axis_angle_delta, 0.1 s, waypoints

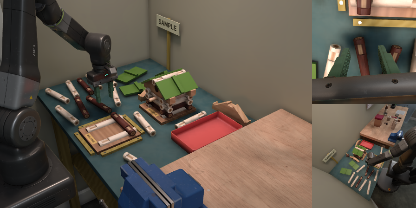R 441 135 81, 0 0 -100, -100 -6 0, 49. Base. Camera -93 -884 743, 52 67 -52, 79 -62 -1

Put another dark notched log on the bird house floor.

position: 0.3 6.4 -0.8; rotation: 0.68 0.24 0.69 0.7
base: 0.0 0.0 0.0
